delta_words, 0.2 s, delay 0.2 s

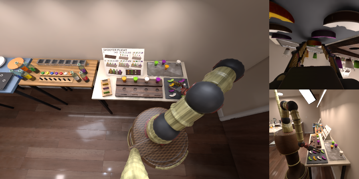R 393 973 530, -29 62 73, -87 15 -47, 60. Camera 1021, 0 90 44, 100 0 0

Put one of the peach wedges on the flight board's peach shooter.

R left 44 up 94 tipaway 8 ccw 11 tipright 11 close 1
